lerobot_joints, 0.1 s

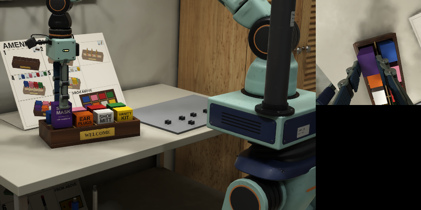R joints -17 47 24 79 -21 57 -30, 528 317 994, 1 1 -100, 97 -25 1, 36. Torso joints 435. Base. Camera -745 1118 1389, 71 -66 -26, -68 -74 2
{"j1.pos": -17.4, "j2.pos": 47.0, "j3.pos": 24.1, "j4.pos": 79.4, "j5.pos": -20.5, "j6.pos": 57.1, "j7.pos": -29.7, "grip.pos": 26, "t1.pos": 435.2, "forward.pos": 0.0, "left.pos": 0.0, "turn_left.pos": 0.0}

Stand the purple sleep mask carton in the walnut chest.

{"j1.pos": -17.8, "j2.pos": 49.2, "j3.pos": 23.3, "j4.pos": 80.4, "j5.pos": -21.4, "j6.pos": 53.8, "j7.pos": -29.1, "grip.pos": 23, "t1.pos": 435.2, "forward.pos": 0.0, "left.pos": 0.0, "turn_left.pos": 0.0}
